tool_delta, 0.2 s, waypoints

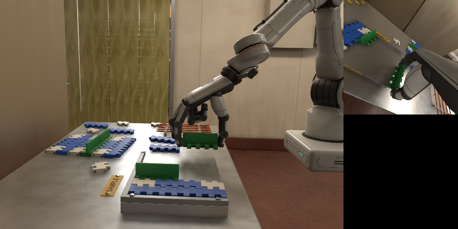R 89 247 892, 0 100 0, -100 0 6, 94, tips 21 10 177, 33 126 178, 9 126 178, -14 58 84, -30 58 76. Base. Camera 315, 0 19 98, 100 -2 0

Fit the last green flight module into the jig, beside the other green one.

R560491485501500499485t501516500i499492500m500492499r500501496l500501497 B500500500
